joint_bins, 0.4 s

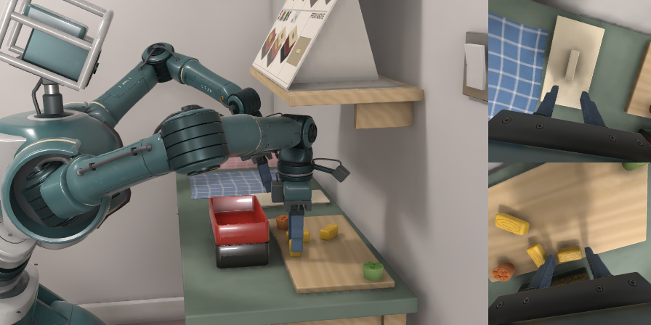R joints 119 40 -116 97 -68 81 59, 473 -193 842, -1 1 -100, -15 -99 0, 57. L joints 130 34 -127 105 -74 64 57, 494 162 850, 25 -1 -97, -5 -100 0, 42. Torso joints 199. Base. Camera 193 -1305 1281, 16 96 -24, 99 -17 -2

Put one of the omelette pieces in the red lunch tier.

124 128 127 130 125 124 129 132 128 128 128 128 128 128 128 91 128 128 128 128
